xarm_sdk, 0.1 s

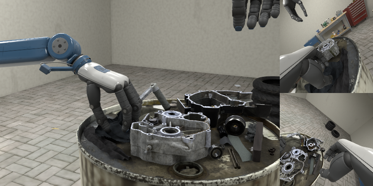R 598 -470 333, 0 0 -100, 100 0 0, 42, tips 21 35 177, 30 99 178, 6 98 178, -18 99 173, -39 103 155. L 609 -146 30, 1 -24 -97, -6 97 -24, 40, tips 22 -36 177, 30 -97 178, 6 -98 178, -17 -98 173, -39 -102 155. Camera -121 -595 366, 86 44 -27, 46 -89 0
right.set_servo_cartesian([598.2, -470.0, 333.1, -179.9, -0.1, 90.0])
right.set_gripper_position(264)
right.move_thumb(21.4, 34.7, 176.7)
right.move_index(29.6, 98.6, 178.0)
right.move_middle(5.9, 98.4, 177.9)
right.move_ring(-17.6, 99.4, 172.7)
right.move_little(-39.3, 102.7, 155.1)
left.set_servo_cartesian([608.6, -145.9, 30.2, -165.9, -0.1, -176.7])
left.set_gripper_position(249)
left.move_thumb(21.7, -36.2, 176.5)
left.move_index(30.0, -97.1, 178.1)
left.move_middle(5.6, -97.8, 177.7)
left.move_ring(-17.4, -97.6, 173.0)
left.move_little(-39.3, -101.9, 155.3)

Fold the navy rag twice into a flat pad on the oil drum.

right.set_servo_cartesian([598.2, -469.9, 333.2, -179.9, -0.1, 90.0])
right.move_thumb(21.4, 34.4, 176.7)
right.move_index(29.6, 98.5, 177.4)
right.move_ring(-17.6, 99.3, 172.7)
right.move_little(-39.2, 102.5, 155.0)
left.set_servo_cartesian([607.6, -143.3, 27.6, -169.0, -0.2, -176.7])
left.set_gripper_position(222)
left.move_thumb(21.6, -37.1, 176.4)
left.move_index(30.0, -94.0, 178.1)
left.move_middle(5.6, -94.5, 177.8)
left.move_ring(-17.4, -94.7, 173.0)
left.move_little(-39.3, -96.8, 155.3)
